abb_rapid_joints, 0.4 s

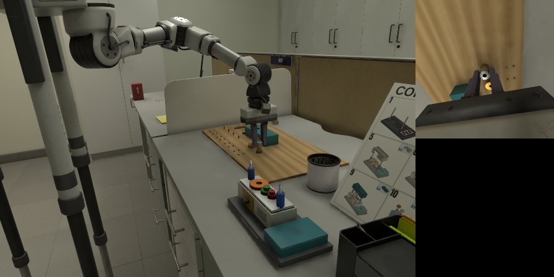R joints -42 98 113 109 90 66 24, 697 -74 46, 0 0 -100, -100 0 0, 21. Torso joints 650. Base. Camera 263 -887 382, 28 90 -32, 94 -32 -7
MoveAbsJ [-41.6,97.7,112.5,109.1,89.9,66.0,24.2], vmax, fine, tool0;
g_MoveTo 21.2;
Set_torso [649.8];
Set_base [0.0,0.0,0.0];

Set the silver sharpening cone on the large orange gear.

MoveAbsJ [-42.0,104.0,105.0,112.5,82.0,71.3,22.8], vmax, fine, tool0;
g_MoveTo 16.3;
Set_base [-0.1,0.1,0.0];
